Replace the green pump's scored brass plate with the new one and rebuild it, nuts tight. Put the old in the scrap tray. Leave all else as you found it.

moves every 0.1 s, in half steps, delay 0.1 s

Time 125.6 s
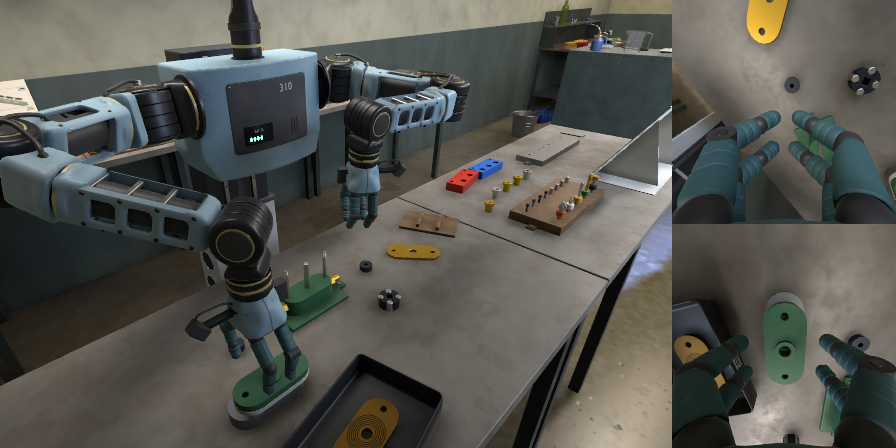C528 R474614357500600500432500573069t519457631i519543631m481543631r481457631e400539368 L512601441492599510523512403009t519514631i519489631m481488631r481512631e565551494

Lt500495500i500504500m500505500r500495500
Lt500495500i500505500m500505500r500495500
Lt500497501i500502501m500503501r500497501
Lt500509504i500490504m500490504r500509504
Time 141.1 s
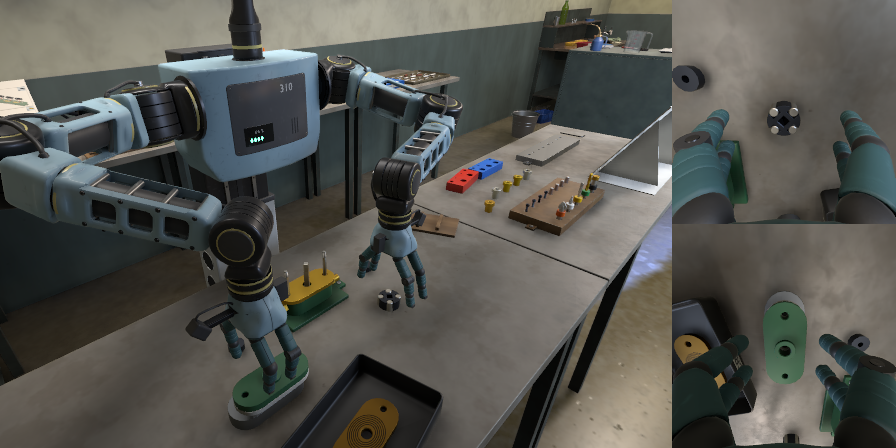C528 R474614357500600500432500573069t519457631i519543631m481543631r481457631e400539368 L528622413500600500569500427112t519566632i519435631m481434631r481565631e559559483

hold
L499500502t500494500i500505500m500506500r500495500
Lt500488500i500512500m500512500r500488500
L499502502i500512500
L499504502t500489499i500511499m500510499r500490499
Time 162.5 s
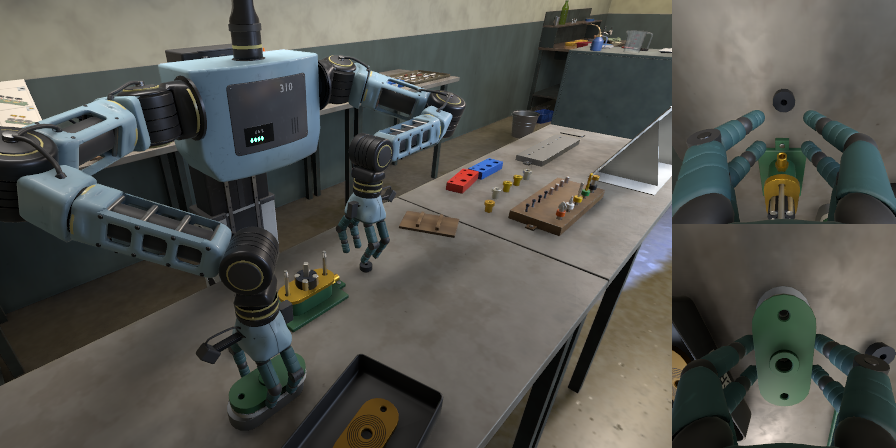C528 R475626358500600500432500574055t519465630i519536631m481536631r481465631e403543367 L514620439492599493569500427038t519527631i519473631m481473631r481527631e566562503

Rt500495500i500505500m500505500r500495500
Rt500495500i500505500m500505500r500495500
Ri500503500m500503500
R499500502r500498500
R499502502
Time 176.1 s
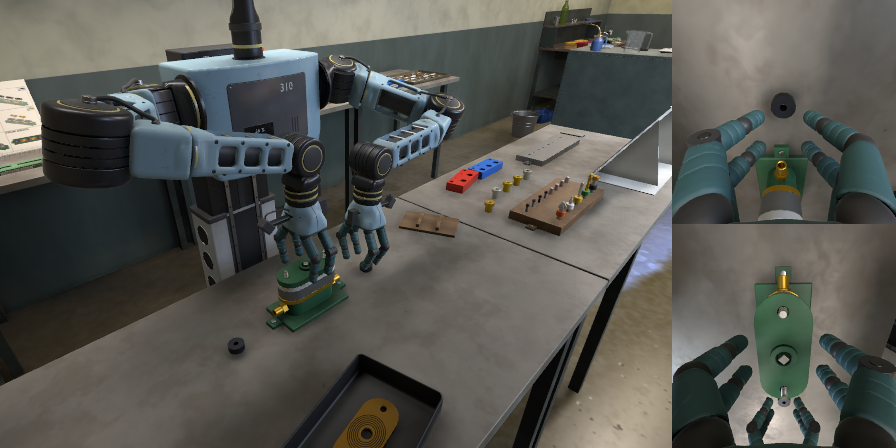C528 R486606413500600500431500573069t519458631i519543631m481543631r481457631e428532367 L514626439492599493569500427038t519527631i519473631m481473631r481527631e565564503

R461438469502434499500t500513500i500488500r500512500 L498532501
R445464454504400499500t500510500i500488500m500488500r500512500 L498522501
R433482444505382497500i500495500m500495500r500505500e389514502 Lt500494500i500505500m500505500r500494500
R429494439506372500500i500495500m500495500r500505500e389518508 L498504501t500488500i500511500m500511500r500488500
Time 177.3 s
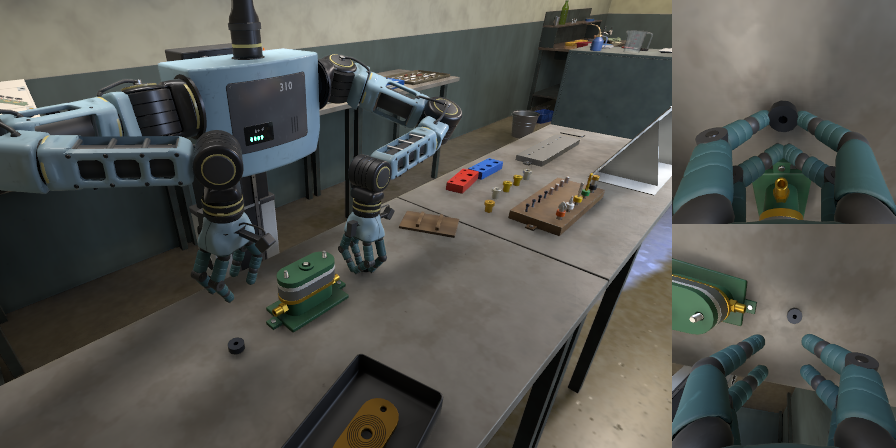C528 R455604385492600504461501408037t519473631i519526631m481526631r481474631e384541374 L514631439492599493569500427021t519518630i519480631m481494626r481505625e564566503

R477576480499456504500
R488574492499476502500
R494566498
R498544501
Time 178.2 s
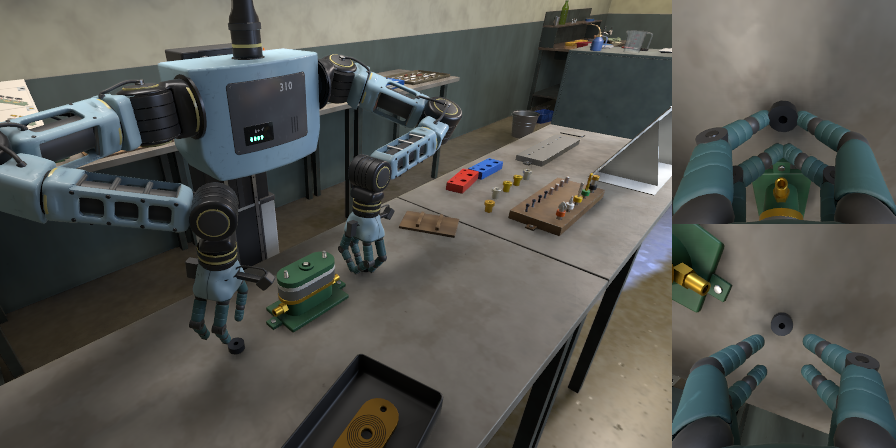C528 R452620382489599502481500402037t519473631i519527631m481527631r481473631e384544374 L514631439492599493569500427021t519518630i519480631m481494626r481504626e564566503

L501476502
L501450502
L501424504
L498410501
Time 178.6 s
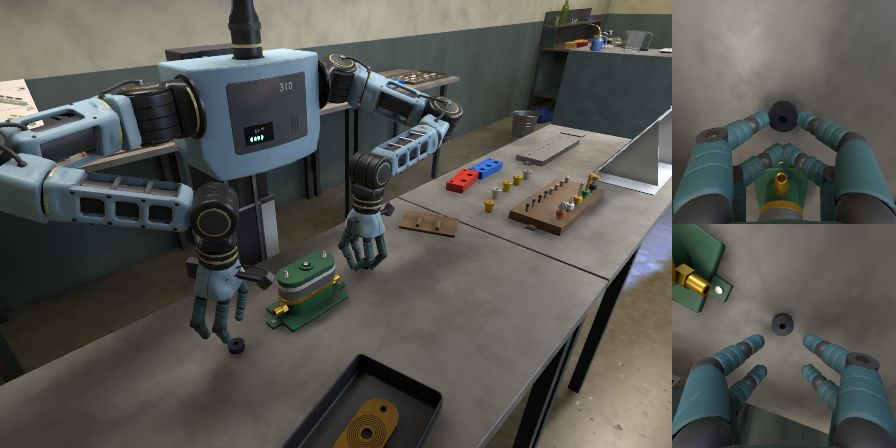C528 R452620383489599502481500402037t519473631i519527631m481527631r481473631e385544374 L514626439492599492569500427021t519518630i519480631m481494626r481504626e565564504

L496402499499496502500
L492402493499488502500
L481406480500468500500
L467414465500446500500e488466436
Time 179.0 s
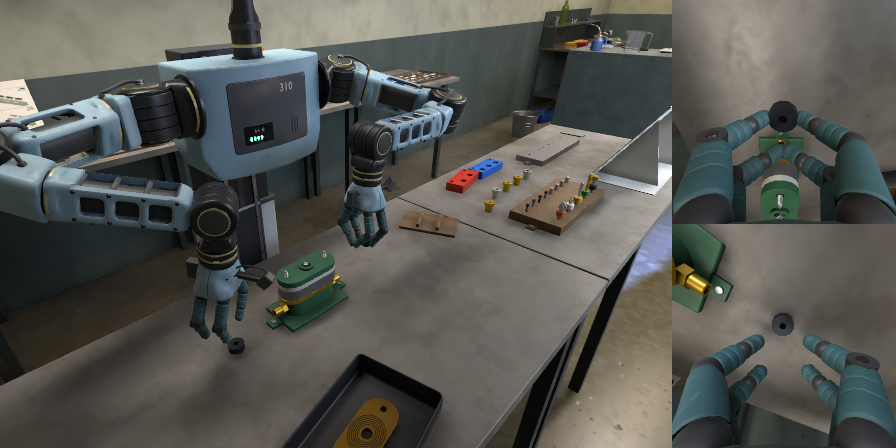C528 R452620383489599502481500402037t519473631i519527631m481527631r481473631e385544374 L513610438492599492572500431021t519518630i519480631m481494626r481504626e566558501

Re502494499 L448436444500414500500e472474408
L432458427500390500500t500478491i500535481e455482388
L425480417499376502500
L426496419499380502500
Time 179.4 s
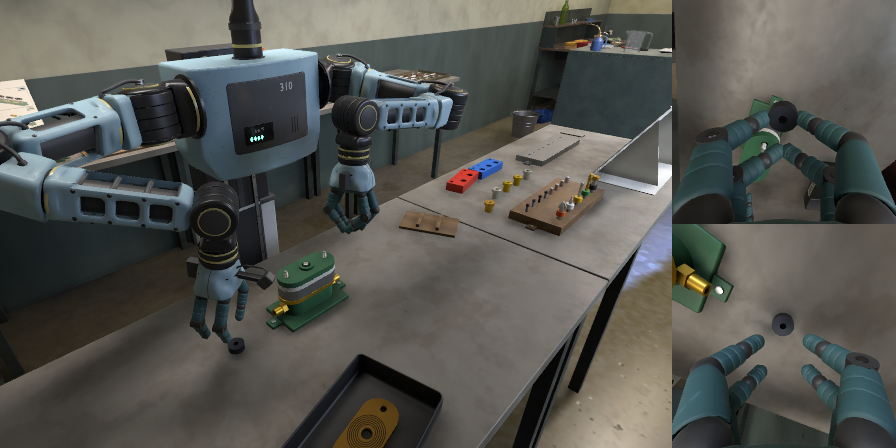C528 R452620383489599502481500402037t519473631i519527631m481527631r481473631e385544374 L505599428498599489597500475021t519518630i519481631m481494626r481504626e560554483

L443514439499408502500
L465526464498440501500
L485524487
L496514499498488501500
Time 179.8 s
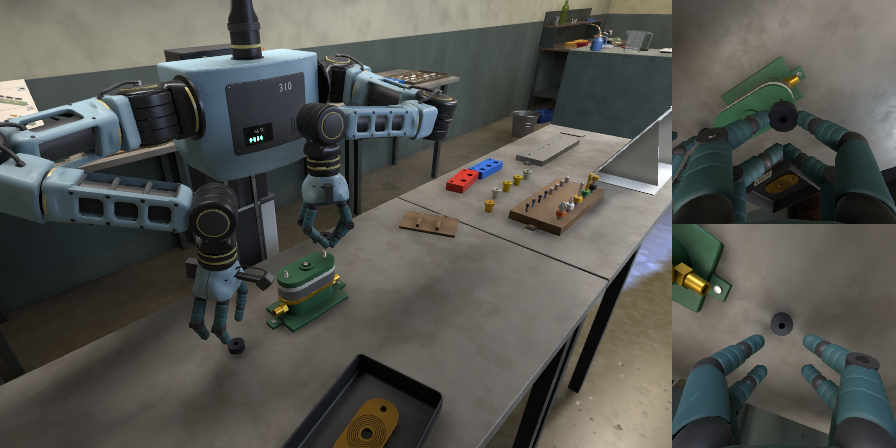C528 R452620382489599502481500402037t519473631i519527631m481527631r481473631e385544374 L496601417503599490597500526021t519518630i519481631m481494626r481504626e552556473

hold
hold
hold
L501504502
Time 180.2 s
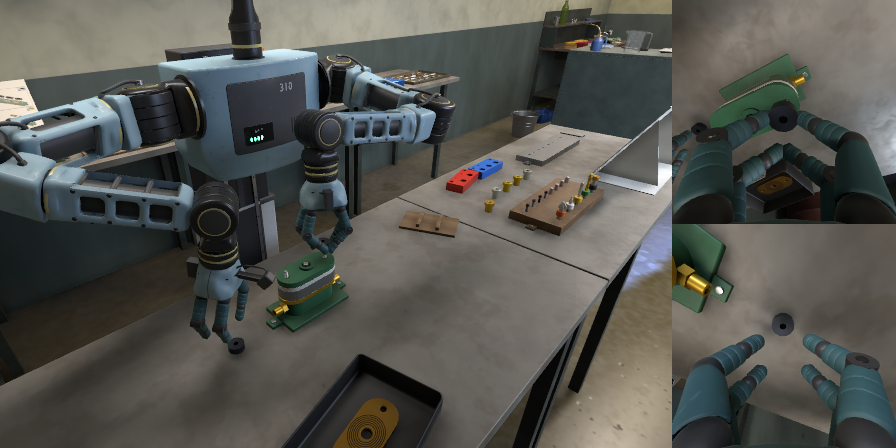C528 R452620383489599502481500402037t519473631i519527631m481527631r481473631e385544374 L496603417503599489596501529021t519518630i519481631m481494626r481504626e552556473

L504508501501500498500
L503512503
L501514502
L501516504
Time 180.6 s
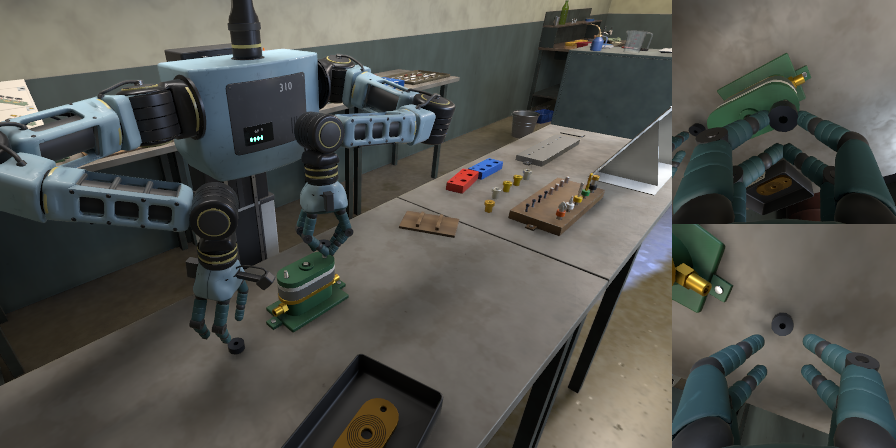C528 R452620383489599502481500402037t519473631i519527631m481527631r481473631e385544374 L496604417503599489596500529021t519518630i519481631m481494626r481504626e552557473

L499516502
hold
L499504502
hold
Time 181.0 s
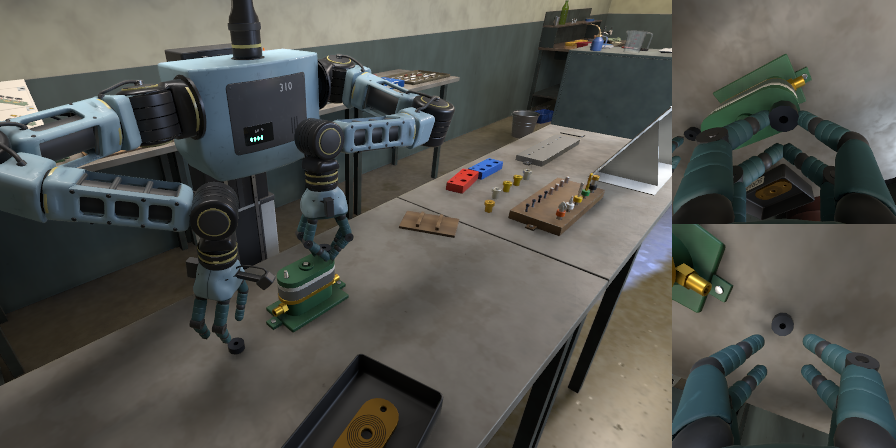C528 R452620383489599502481500402037t519473631i519527631m481527631r481473631e385544374 L496606417503599490596500529021t519518630i519481630m481494626r481504626e552558473

hold
L493502502500548500500
L485502502500596500500
L480502504500632500500
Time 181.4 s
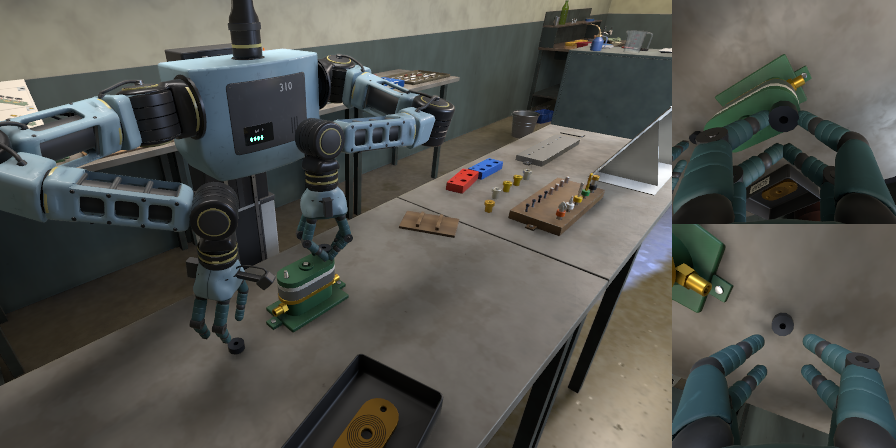C528 R452620383489599502481500402037t519473631i519527631m481527631r481473631e385544374 L495606417501599489600500507021t519518630i519481630m481494626r481504626e552557473

L479502508500642500500
L482502511500644500500
L485502516500644500500
L488502519500644500500
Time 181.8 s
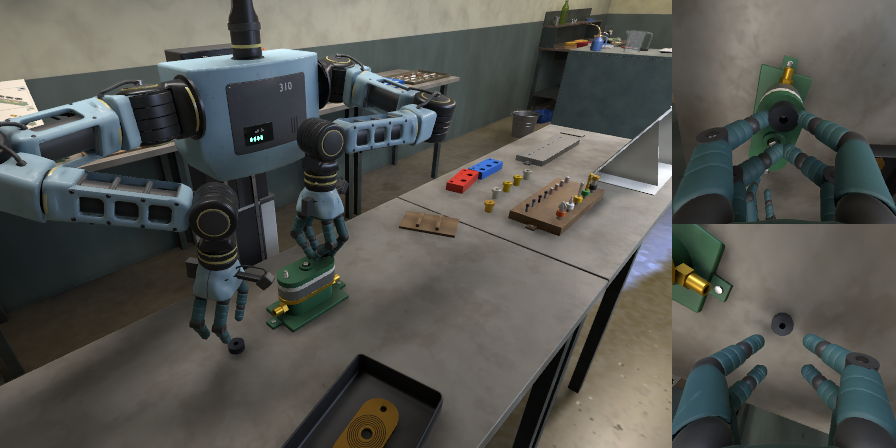C528 R452620383489599502481500402037t519473631i519527631m481527631r481473631e385544374 L491606418493599493572500430021t519518630i519481630m481494626r481504626e553555473

L491502522500646500500
L496502522500646500500
L501502523499646502500
L506502523499644502500
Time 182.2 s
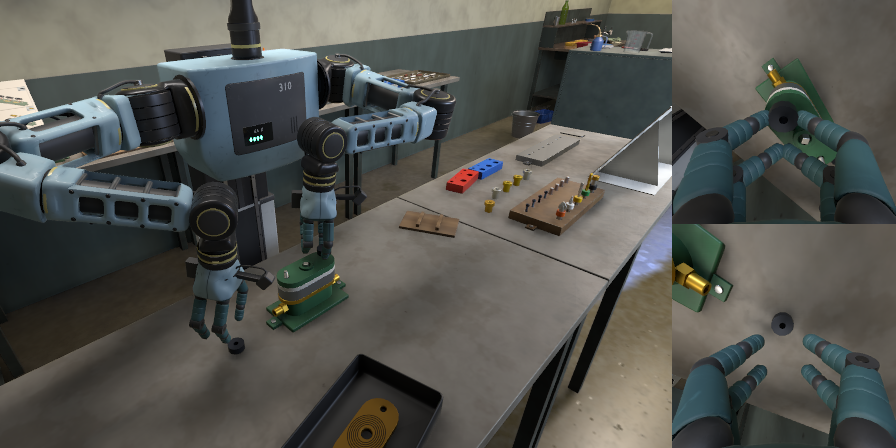C528 R452620383489599502481500402037t519473631i519527631m481527631r481473631e385544374 L490606422490599501494500400021t519518630i519481630m481494626r481504626e552554473

L510502522500644500500
L513502519500644500500
L516502515500646500500
L519502512502646501500
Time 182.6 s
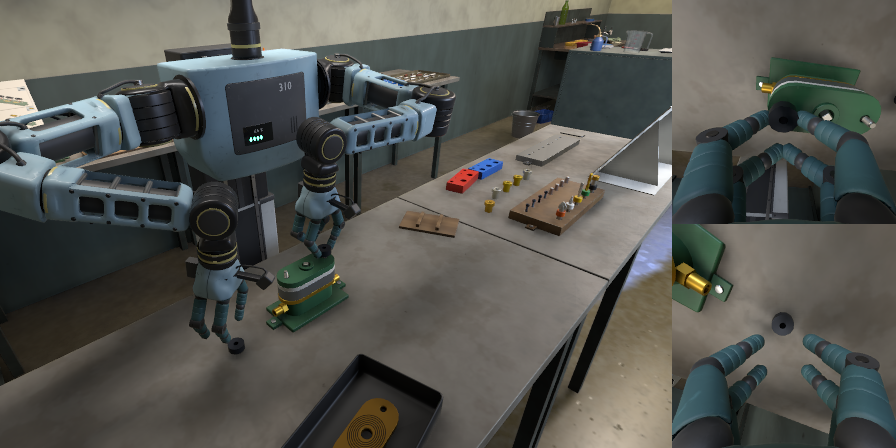C528 R452620383489599502481500402037t519473631i519527631m481527631r481473631e385544374 L492607425494599508421500439021t518518630i519481630m481494626r481504626e552552472

L521502506502646501500
L522502503502644501500
L521500498500644500500
L521500494500644500500
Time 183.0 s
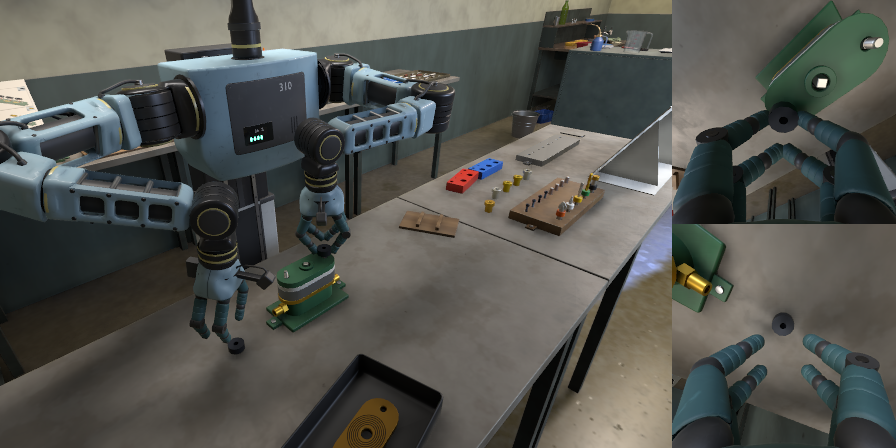C528 R452620383489599502481500402037t519473631i519527631m481527631r481473631e385544374 L495606426502599511402500519021t518518630i519481630m481494626r481504626e551550471

L518502489500646500500
L515502486500646500500
L512500483500644500500
L508500481501644498500
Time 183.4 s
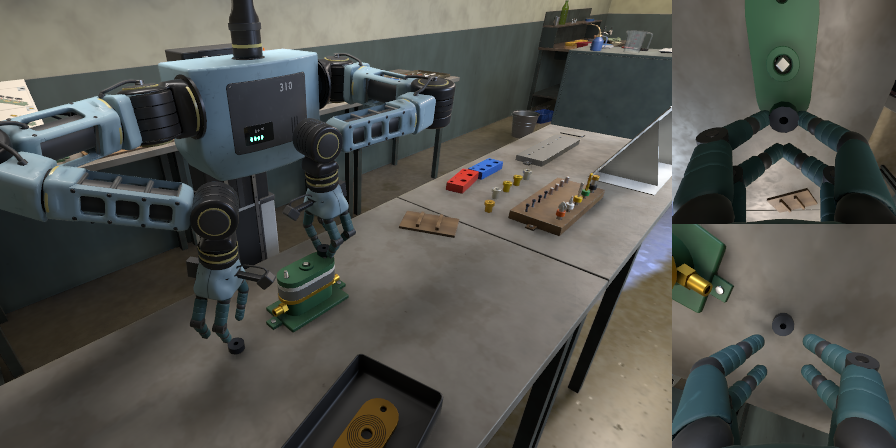C528 R452620383489599502481500402037t519473631i519527631m481527631r481473631e385544374 L499607424509599505450500587021t518518630i519481630m481494626r481504626e551547470

L502500480501644498500
L498500480501646498500
L493502481500638500500t500483493i500527487m500514492r500486492
L494502486500606500500t500494498i500510497m500505498r500495498
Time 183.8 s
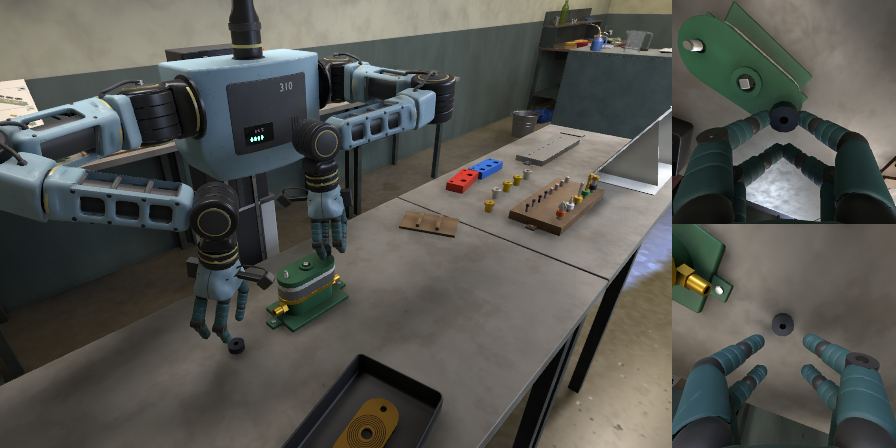C528 R452620383489599502481500402037t519473631i519527631m481527631r481473631e385544374 L499607421511599498523500597021t518518631i519481630m481494626r481504626e552545470

L494502492500564500500t500501500i500499500m500499500r500501500
L496500499500524500500t500503500i500496500m500497500r500503500
L499500504500490500500t500504500i500495500m500495500r500505500
L503500509498442499500t500506500i500492500m500488503r500513503
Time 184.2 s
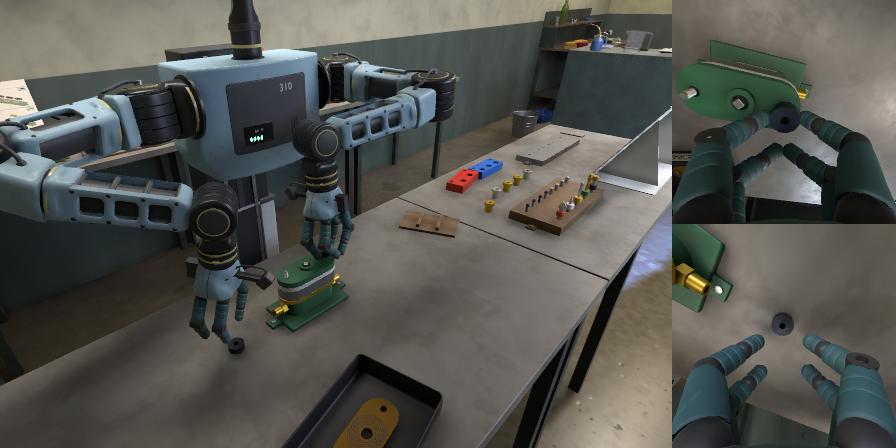C528 R452620383489599502481500402037t519473631i519527631m481527631r481473631e385544374 L498607419509599494555499584028t518522631i519478631m481491626r481507626e552544471

L505500516498398499500t500506500i500496501m500487504r500515504
L504500522498368499500t500502501m500488504r500514504
L501498525500358500500m500492502r500509502
L497498524500356500500t500498500m500495501r500506501
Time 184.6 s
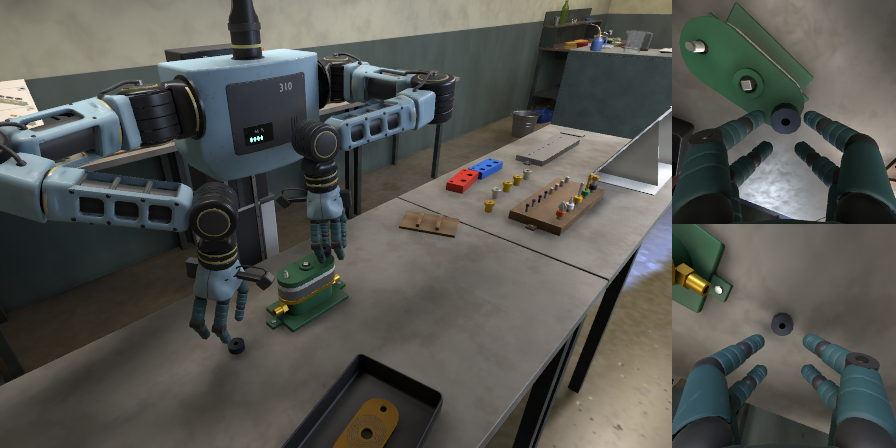C528 R452620383489599502481500402037t519473631i519527631m481527631r481473631e385544374 L499607422511599501490500599037t518527631i519474631m481478630r481522630e551545470

L491500522500356500500
L488500519498354499500m500498501r500502501
L485500516498354499500
L483500514500354500500m500499500
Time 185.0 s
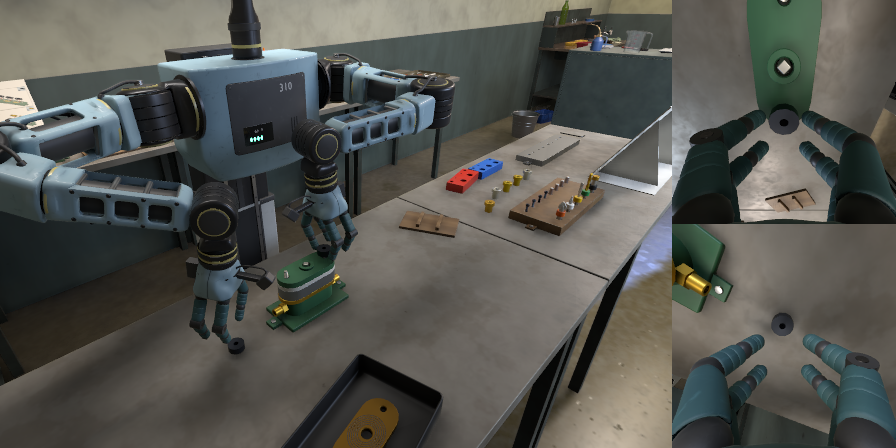C528 R452620383489599502481500402037t519473631i519527631m481527631r481473631e385544374 L497607425507599509418500557035t518525631i519474631m481475631r481525631e551548470

L481500509500354500500
L480498504500354500500
L479500500498356499500
L480500496498356499500
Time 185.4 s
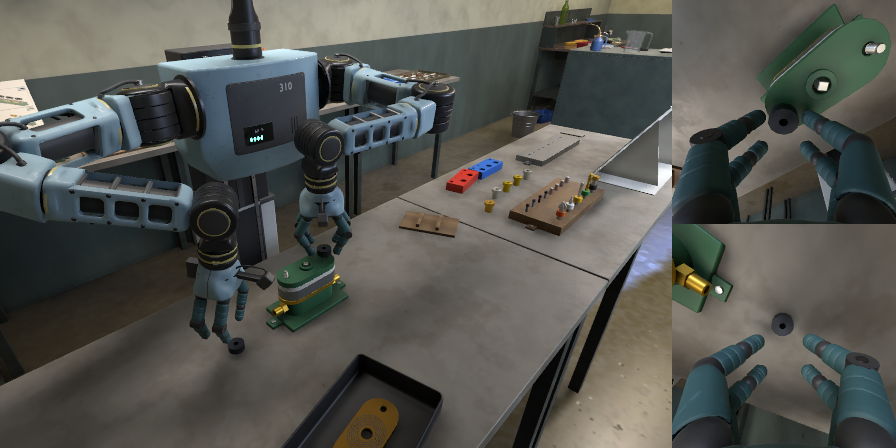C528 R452620383489599502481500402037t519473631i519527631m481527631r481473631e385544374 L493607426498599511403501474035t518525631i519474631m481475631r481525631e552551471

L481500492498356499500
L485498489500354500500
L490498486499354502500e502518507
L495498484499354502500
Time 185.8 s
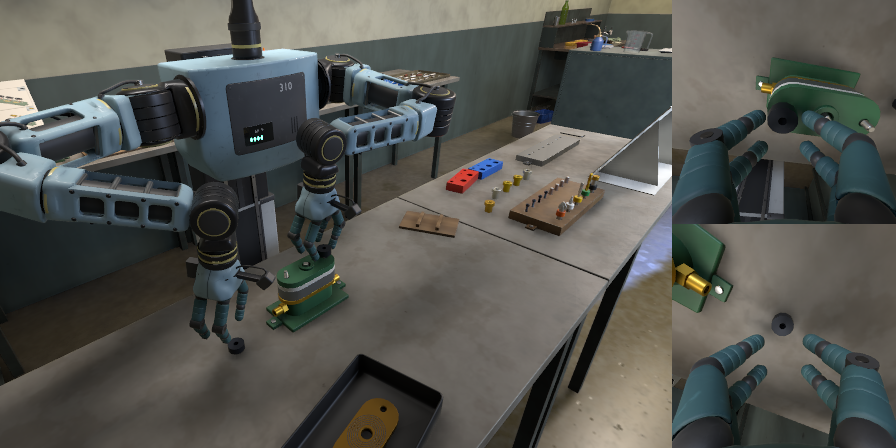C528 R452620383489599502481500402037t519473631i519527631m481527631r481473631e385544374 L490607423491599505457501410035t518525631i519474631m481475631r481525631e552553472

L497500482498354499500
L501500482498354499500
L505500483498356499500
L511498485500356500500
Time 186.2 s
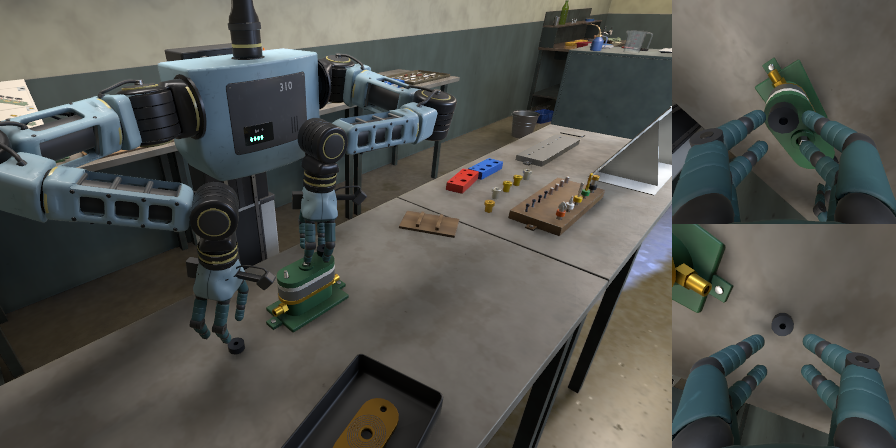C528 R452620383489599502481500402037t519473631i519527631m481527631r481473631e385544374 L491607420491599495541500409035t518525631i519474631m481475631r481525631e553555473

L514498488499354502500
L516500490500354500500
L518500495498354499500
L519498499498356499500
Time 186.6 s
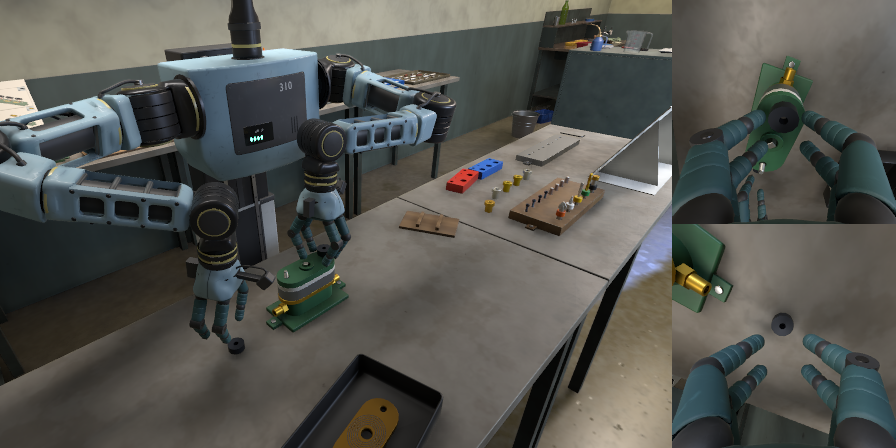C528 R452620383489599502481500402037t519473631i519527631m481527631r481473631e385544374 L493607417496599491593500462035t518525631i519474631m481475631r481525631e553556473

L520498504498362499500t500494500i500506500m500505500r500495500
L515500505498396499500t500490500m500510500
L509500505500438500500t500495500i500506500r500495500
L503500503500474500500t500501500i500506500m500505500r500495500
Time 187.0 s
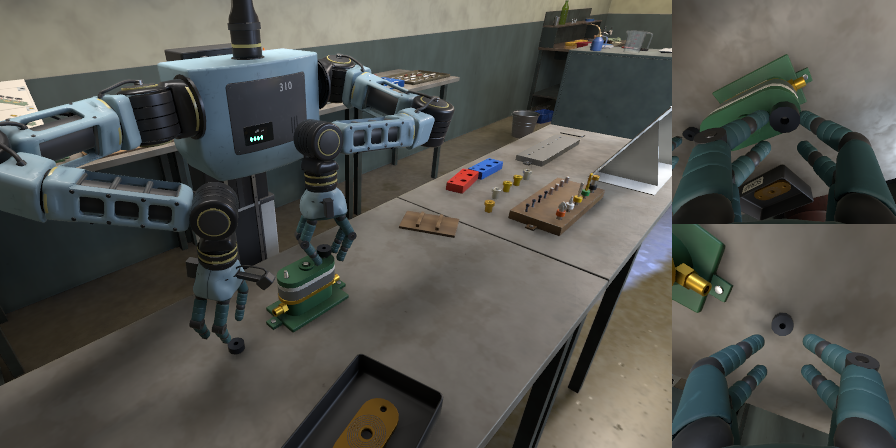C528 R452620383489599502481500402037t519473631i519527631m481527631r481473631e385544374 L497607417505599490593499538025t518520632i519479632m481482631r481521631e551558473

Li500501500m500503500r500495500
Lt500497499i500503499m500501500r500498499
Lt500487496i500514495m500513495r500487495
Lt500479492i500527488m500525488r500476488
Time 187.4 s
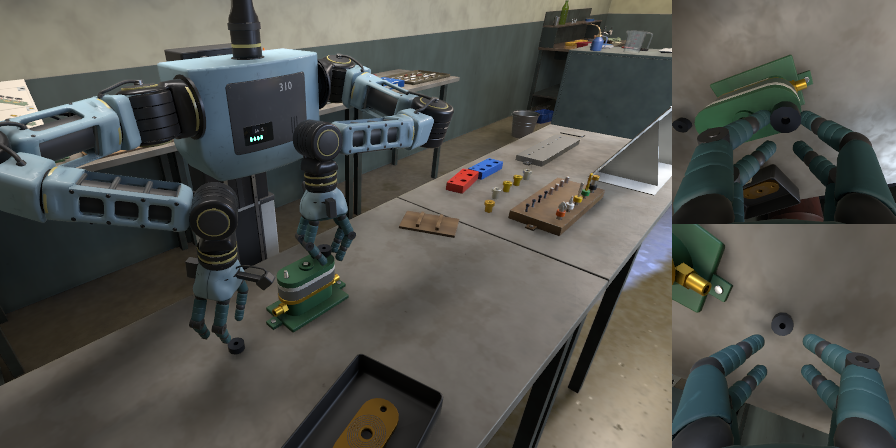C528 R452620383489599502481500402037t519473631i519527631m481527631r481473631e385544374 L496607417505599490591499541025t518521631i519480632m481484631r481517631e551558472

L499498504500508500500t500474489i500534482m500531482r500470483
L493496502500548500500t500476489i500534481m500522486r500478487
L485496502500594500500t500476489i500535480
L480496504500630500500
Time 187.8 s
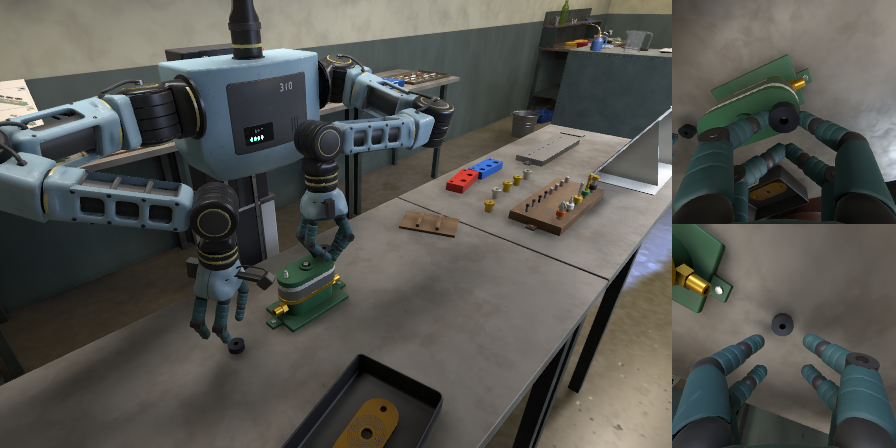C528 R452620382489599502481500402037t519473631i519527631m481527631r481473631e385544374 L496607417504599490596499527021t518518631i519481631m481496626r481506626e551558473

L479496508500642500500
L479496513500646500500
L481496515502646501500
L486496519502648501500
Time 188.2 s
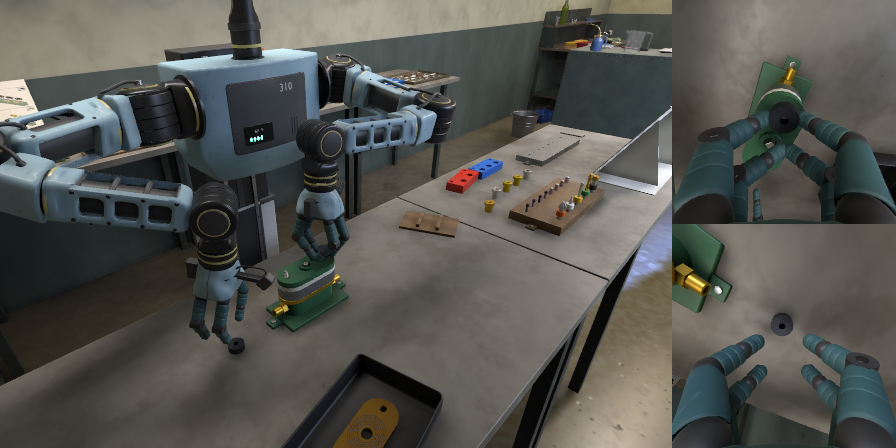C528 R452620382489599502481500402037t519473631i519527631m481527631r481473631e385544374 L492607418494599491578499438021t518518631i519481631m481496626r481506626e553556473

L489496522502648501500
L493496523500648500500
L497496524500646500500
L503496524500646500500
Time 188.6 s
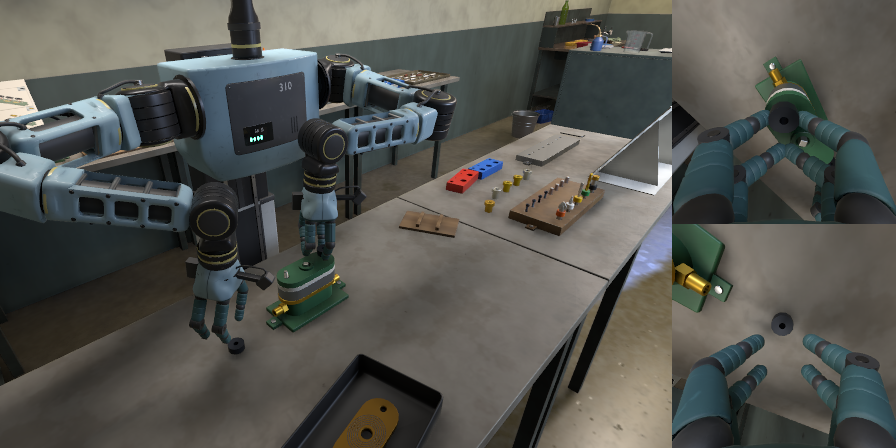C528 R452620383489599502481500402037t519473631i519527631m481527631r481473631e385544374 L490607421489599500502500400021t518518631i519481631m481496626r481506626e553554473

L508496523500646500500
L513496521500646500500
L516496517500648500500
L519496514500648500500
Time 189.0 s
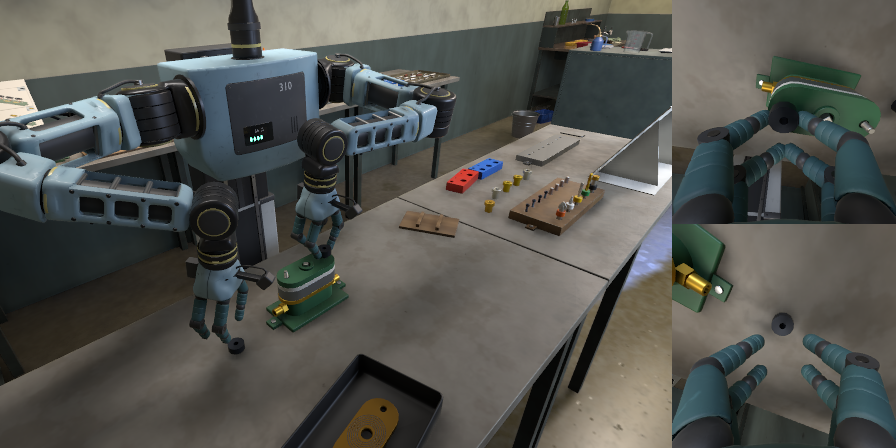C528 R452620383489599502481500402037t519473631i519527631m481527631r481473631e385544374 L491607425492599508433500426021t518518630i519481631m481496626r481506626e552553472

L520496510500648500500
L522496504500646500500
L521496500498646499500
L520496496498646499500
